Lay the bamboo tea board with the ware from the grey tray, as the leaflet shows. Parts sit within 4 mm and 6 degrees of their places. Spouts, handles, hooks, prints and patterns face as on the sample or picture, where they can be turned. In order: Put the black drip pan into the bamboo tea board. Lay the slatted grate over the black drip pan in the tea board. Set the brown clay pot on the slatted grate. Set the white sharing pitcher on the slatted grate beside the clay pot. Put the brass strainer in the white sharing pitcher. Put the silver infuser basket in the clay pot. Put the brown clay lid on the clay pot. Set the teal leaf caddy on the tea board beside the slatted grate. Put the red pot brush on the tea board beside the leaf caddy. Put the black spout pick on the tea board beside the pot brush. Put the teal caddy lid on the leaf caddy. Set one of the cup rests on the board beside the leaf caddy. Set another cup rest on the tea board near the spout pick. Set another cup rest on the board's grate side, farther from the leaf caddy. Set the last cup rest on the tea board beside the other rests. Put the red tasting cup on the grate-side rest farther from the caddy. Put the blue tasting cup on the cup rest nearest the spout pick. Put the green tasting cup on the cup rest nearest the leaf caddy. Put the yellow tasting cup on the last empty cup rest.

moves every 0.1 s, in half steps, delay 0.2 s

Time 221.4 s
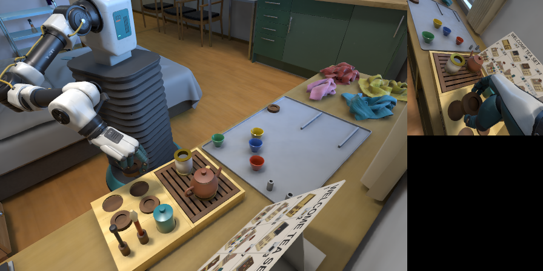C539 R441621365500600500598500478051t515513624i524578625m506579625r490542556l478541551e348580409

R499578504
R499556504
R501530502
R501516502
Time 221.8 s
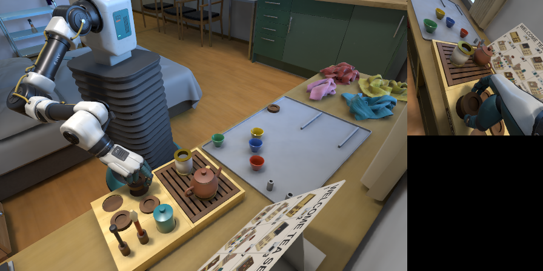C539 R441638366500600501598501479051t515513624i524578625m506579625r490542556l478541551e352593415

R500506500
R499504502
hold
hold
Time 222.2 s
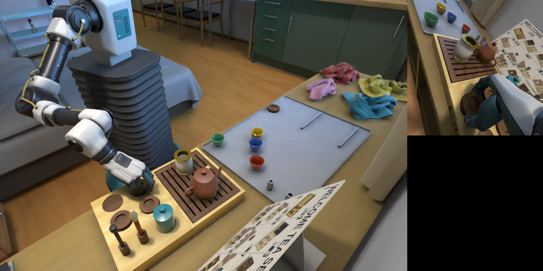C539 R441643365500600500598500479051t515513624i524578625m506579625r490542556l478541551e353597417

Rt499507500i499497500m500496500r500501500
Rt500502500i500499500m500499500
Rt500499500i500501500m500501500r500499500
Rt501497500i500503500m500503500r500499500
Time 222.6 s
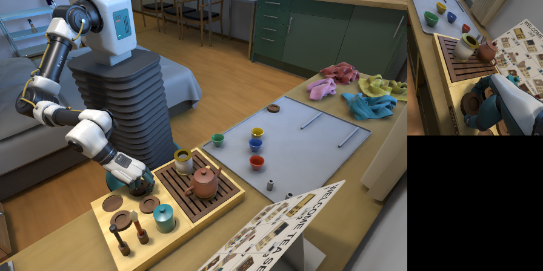C539 R441643365500600500598500478051t515512624i524578625m506579625r490542556l478541551e353597417

Rt500496500i500505500m500505500
R501498502t500497500
Rt500499500i500504500m500504500
Rm500503500
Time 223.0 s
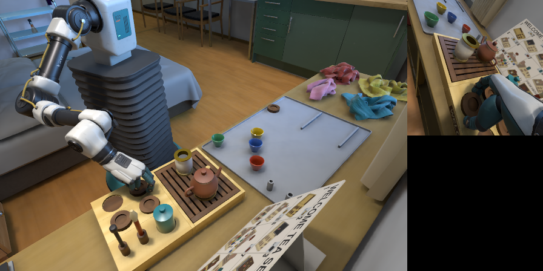C539 R441643366500600500598500478058t515509624i524581625m506582625r490542556l478541551e353597417

Ri500502500
hold
R501496502
R501484502
R501470504m500501501
R506450509i500501500r500499502l500499502
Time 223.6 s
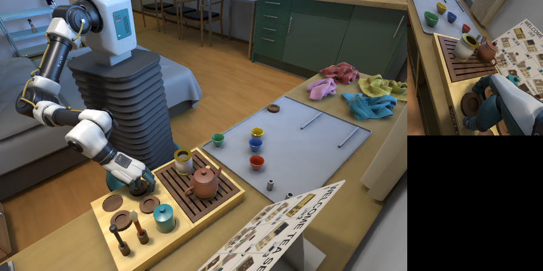C539 R441643365500600500598500478061t515508624i524584625m506585625r490542556l478541551e353597417

R512436513498498501500m500499500r500499506l500498505
R520422520498496499500l500499504
R522420521500494500500
R519434518r500500502l500500502
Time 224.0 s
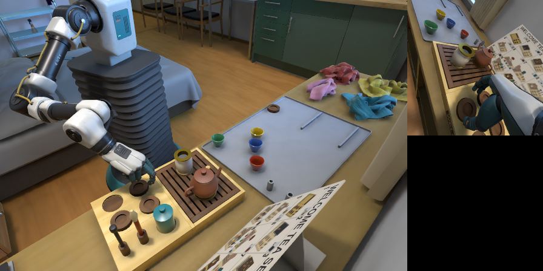C539 R443634367500600500598500479062t515508624i524585625m506585625r490541560l478540554e352593415

R514452513500498500500r500500502
R506474509r500500502
Rr500500502l501500502
Rr500500502
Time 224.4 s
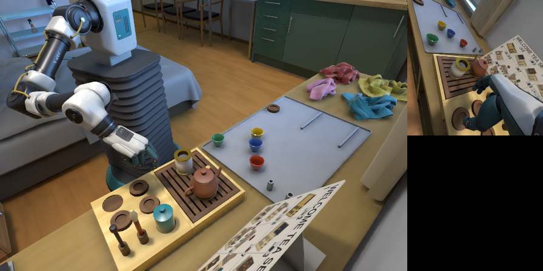C539 R446622370500600500598500482062t515508624i524585625m506585625r490541563l478540557e354589412

hold
Rl500500501
B501501503
Rl500499501 B503504511
R501496502 B507508522
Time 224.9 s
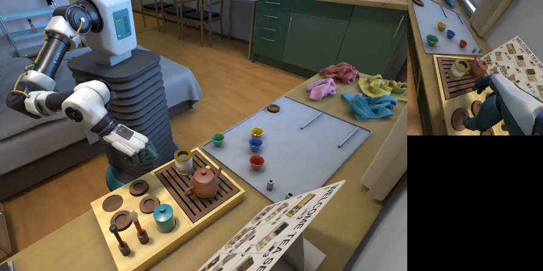C539 R446622370500600500598500482062t515508624i524585625m506585625r490541566l479540559e354589412

B511513534
B514518545
B516521555
B519524563
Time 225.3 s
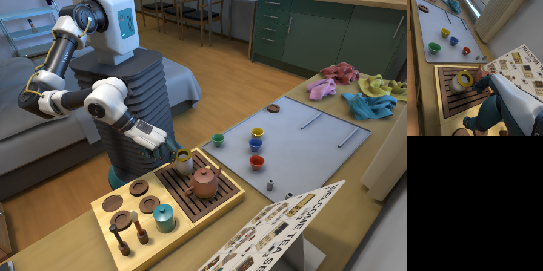C539 R462621377500600500599500489062t515508624i524585625m506585625r490541566l479539560e364589411

B521527570
B522529575
B522530577
B523531579
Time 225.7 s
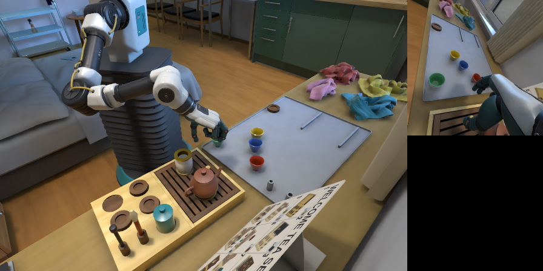C539 R502622399500600500600500509062t515508624i524585625m506585625r490541566l479539560e397589414

B523531578
B522530577
B521528571
B519525565
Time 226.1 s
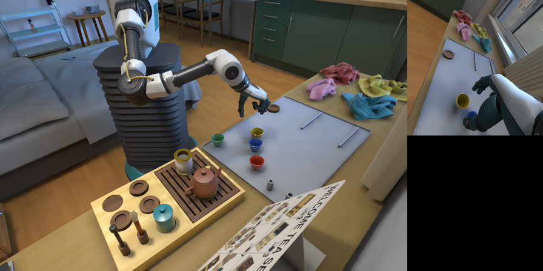C539 R542622437500600500595500532062t515508624i524585625m506585625r490541566l479539560e437589426

B517522558
B514518549
B511514538
B508510526
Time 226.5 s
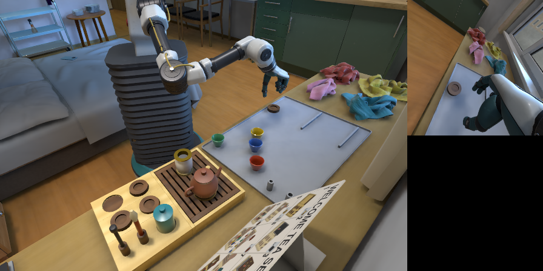C539 R568622473500600500587500549062t515508624i524585625m506585625r490541566l479539560e467589444

B505506515
hold
hold
hold
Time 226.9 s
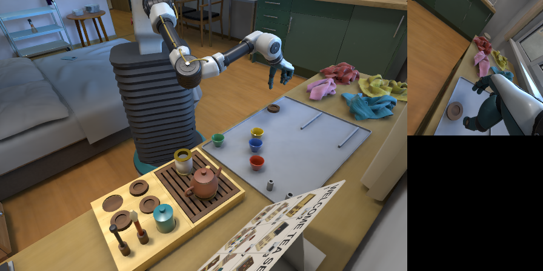C539 R575622487500600500584500555062t515508624i524585625m506585625r490541566l479539560e479588453

hold
hold
R499514502
R498536501
